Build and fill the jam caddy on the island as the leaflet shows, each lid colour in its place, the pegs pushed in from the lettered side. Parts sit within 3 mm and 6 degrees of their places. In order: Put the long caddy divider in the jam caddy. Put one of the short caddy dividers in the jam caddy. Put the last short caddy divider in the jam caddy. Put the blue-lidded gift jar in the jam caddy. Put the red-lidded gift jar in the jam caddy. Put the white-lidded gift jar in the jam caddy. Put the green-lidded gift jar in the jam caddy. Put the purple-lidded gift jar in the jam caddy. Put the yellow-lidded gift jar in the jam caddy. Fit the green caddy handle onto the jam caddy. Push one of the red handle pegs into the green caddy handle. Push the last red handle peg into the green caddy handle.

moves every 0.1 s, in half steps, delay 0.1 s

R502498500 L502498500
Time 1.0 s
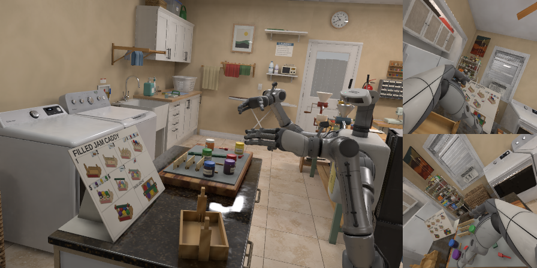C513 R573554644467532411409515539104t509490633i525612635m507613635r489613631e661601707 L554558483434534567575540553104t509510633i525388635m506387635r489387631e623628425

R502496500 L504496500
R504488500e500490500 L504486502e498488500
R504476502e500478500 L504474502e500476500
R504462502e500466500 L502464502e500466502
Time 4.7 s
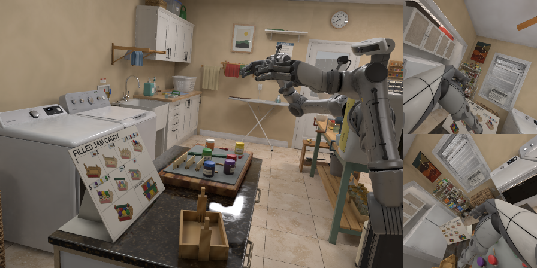C513 R568505624470532410408515537104t509490633i525612635m507613635r489613631e653551687 L553509464432534565573540555104t509510633i525388635m506387635r489387631e625579403

B487563515
B486567515
B485569516
B484570516
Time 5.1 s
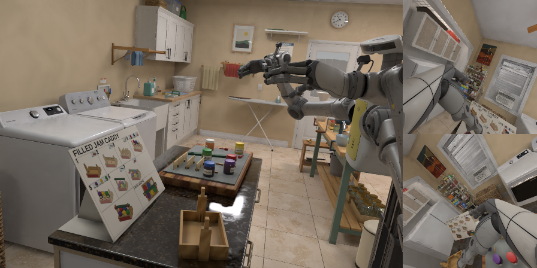C513 R560505593473532409407515533104t509490633i525612635m507613635r489613631e643551658 L553509432430534562571540558104t509510633i525388635m506387635r489387631e626579373

B485569516
B486567515
B487562515
B487557514
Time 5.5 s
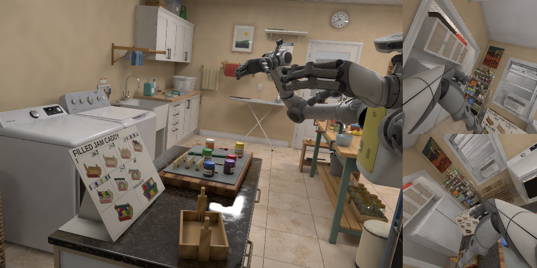C513 R554504557477533408405515529104t509490633i525612635m507613635r489613631e633551628 L554509396427534559568539562104t509510633i525388635m506387635r489387631e630579343

B489550512
B491543510
B493533508
B495524505
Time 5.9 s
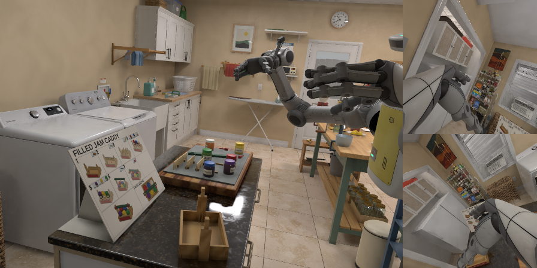C513 R550504533480533407404515525104t509490633i525612635m507613635r489613631e628552608 L556509372425534557566539564104t509510633i525388635m506387635r489387631e633578323

B497514503
hold
hold
hold
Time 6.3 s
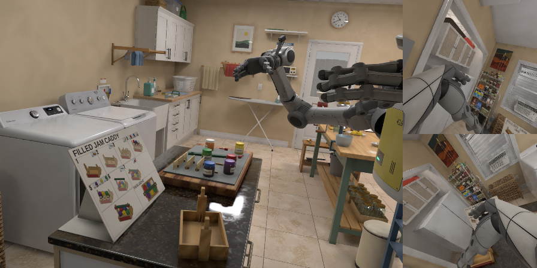C513 R550504527481532407404515525104t509490633i525612635m507613635r489613631e627552604 L556509366425534556566540564104t509510633i525388635m506387635r489387631e633578319

hold
hold
hold
Ri499500500m500495500r500499500
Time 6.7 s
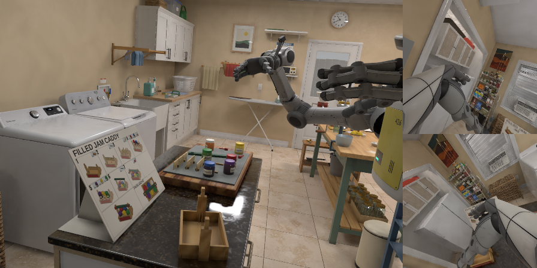C513 R550504528481532407404515525104t509490633i525612635m507613635r489613631e627551604 L556509367425534556566540564104t509510633i525388635m506387635r489387631e634579319

Ri496500500m499469495r499481501
Ri493500500m499443473r499449488
Ri493500499m500444454r500434456
Rm501467452r501452446
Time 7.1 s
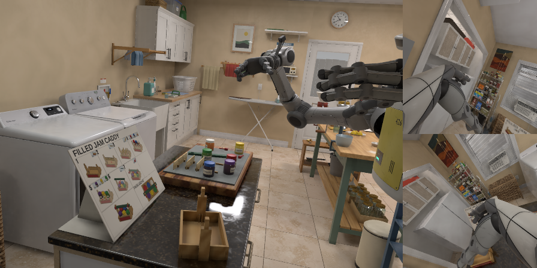C513 R550505528481532407404515525083t509490633i520611635m506567621r488576627e627551604 L556509367425534556566540564104t509510633i525388635m506387635r489387631e634579319

Rm501489475r502481457
Rm501497492r501497482
Rm500499496r501499493
Rr500501495
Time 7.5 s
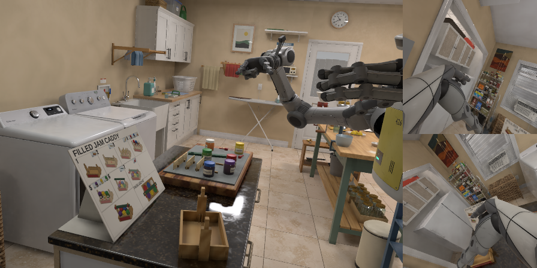C513 R550504528481532407404515525071t509490633i517608636m507546584r489542575e627551604 L556509367425534556566540564104t509510633i525388635m506387635r489387631e634579319

R504496500496500500500
R504490494490498497500e500500500
R505478486477498492500e498496500
R506466477463496487500e496496498
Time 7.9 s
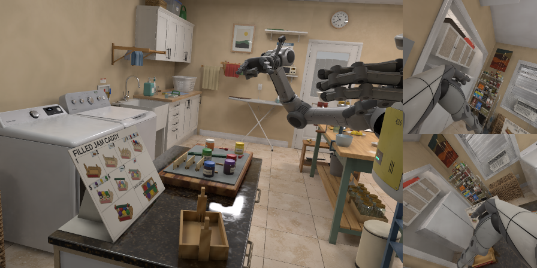C513 R550503527482528406404518523071t509490633i517608636m507547581r489544571e627551604 L556509367425534556566540564104t509510633i525388635m506387635r489387631e634579319

R506454471450494480500e494498498
R504442472436494473500e496494498
R500432476423492464500e496494498
R495422486410490455500e496494498
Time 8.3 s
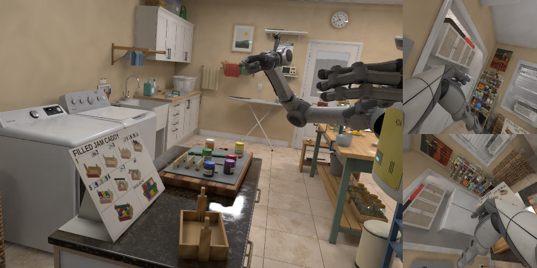C513 R550492521487493401409540509071t509490633i517608636m507547581r489544571e626549604 L556509367425534556566540564104t509510633i525388635m506387635r489387631e634579319

R484418501401490444500e494494498
R468420521392490434500e492494497
R449428540384488425500e492492497
R431444562375486418500e496496498
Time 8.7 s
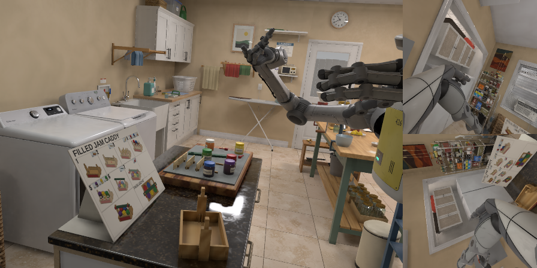C513 R545473523478436426433565464071t509490633i517608636m507547581r489544571e625547604 L556509367425534556566540564104t509510633i525388635m506387635r489387631e633579319

R412470581368486410500e496494498
R395500597366488406500
R386534606364490407500
R386568608362496409500
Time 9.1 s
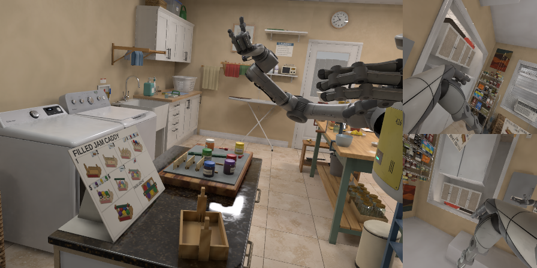C513 R520469546427431500478524405071t509490633i517608636m507547581r489544571e624545604 L556509367425534556566540564104t509510633i525388635m506387635r489387631e634579319

R392602607360502411500
R406628604365510417500e496486500
R424646596371518422500e500486502
R443654589378526432500e496484500
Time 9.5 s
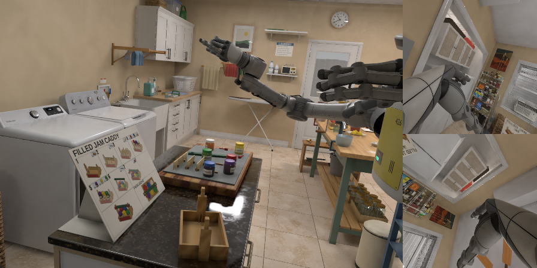C513 R500493566407495536470456415071t509490633i517608636m507547581r489544571e624543604 L556509367425534556566540564104t509510633i525388635m506387635r489387631e634579319

R464658577389534439500e498488500
R483652568401540446500e494490498
R499638558414542453500e494490498
R508622548427542460500e496490498
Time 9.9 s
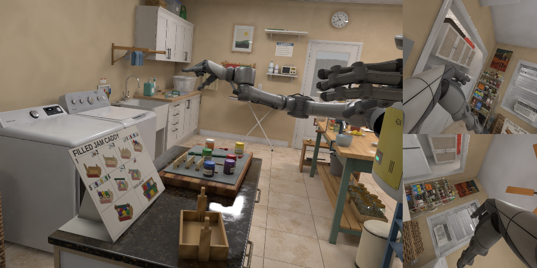C513 R493527581427560533432432473071t509490633i517608636m507547581r489544571e624542604 L556509367425534556566540564104t509510633i525388635m506387635r489387631e633579319

R515602539443538466500e496490498
R518582529456532473500e496492498 L504498502
R518558521470526480500e498496498
R513534513483516487500e498496498
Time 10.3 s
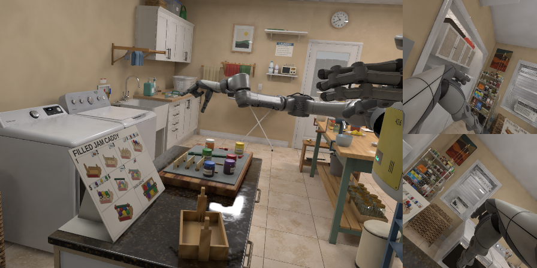C513 R497548588449584520417446516071t509490633i517608636m507547581r489544571e624541604 L556509367425534556566540564104t509510633i525388635m506387635r489387631e634579319

R509514507492508495500e496498498
R504502502
hold
hold
